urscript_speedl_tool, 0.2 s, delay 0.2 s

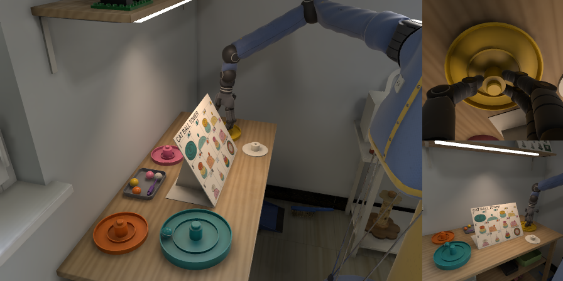R 69 787 1509, -9 99 -10, 72 0 -69, 31, tips 0 -27 176, 15 27 178, -15 27 177. Camera 827, 1 50 87, 100 -2 0

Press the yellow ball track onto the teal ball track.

speedl(in_tool([0.022, 0.052, -0.171, -0.02, 0.00, 0.09]), a=5)
rq_move(227)
set_thumb([0.000, -0.007, 0.001])
set_index([0.000, 0.006, 0.003])
set_middle([0.000, 0.004, 0.005])
